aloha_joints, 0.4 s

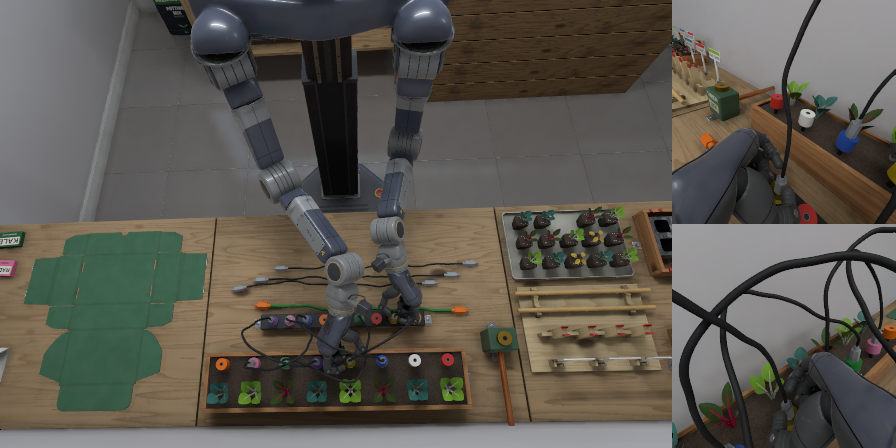R joints -24 46 -10 50 -34 -56 111, 711 37 127, 56 43 -71, 61 -79 0, 13, tips 17 27 107, 17 67 108, 6 44 74, -9 41 65, -22 39 60. L joints -7 11 -6 87 -30 -50 97, 600 149 63, 60 -38 -71, -54 -84 0, 12, tips 18 -27 108, 17 -67 108, 6 -43 73, -10 -40 66, -21 -39 58. Torso joints 657. Base. Camera 760 55 1143, -37 -4 -93, 2 100 -5
[-0.130, 0.195, -0.110, 1.515, -0.515, -0.873, 1.687, 0.13, 0.018, -0.027, 0.108, 0.017, -0.067, 0.108, 0.006, -0.043, 0.073, -0.010, -0.040, 0.066, -0.021, -0.039, 0.058, -0.425, 0.804, -0.182, 0.878, -0.591, -0.983, 1.941, 0.14, 0.017, 0.027, 0.107, 0.017, 0.067, 0.108, 0.006, 0.044, 0.074, -0.009, 0.041, 0.065, -0.022, 0.039, 0.060, 0.657, 0.000, 0.000, 0.000]

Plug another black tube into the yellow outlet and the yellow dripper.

[-0.126, 0.195, -0.108, 1.620, -0.473, -0.961, 1.619, 0.14, 0.017, -0.027, 0.107, 0.017, -0.066, 0.108, 0.006, -0.044, 0.073, -0.010, -0.040, 0.066, -0.021, -0.039, 0.059, -0.405, 0.797, -0.199, 1.006, -0.540, -1.078, 1.864, 0.14, 0.017, 0.027, 0.106, 0.017, 0.067, 0.108, 0.006, 0.044, 0.074, -0.009, 0.041, 0.066, -0.022, 0.039, 0.060, 0.658, 0.000, 0.000, 0.000]
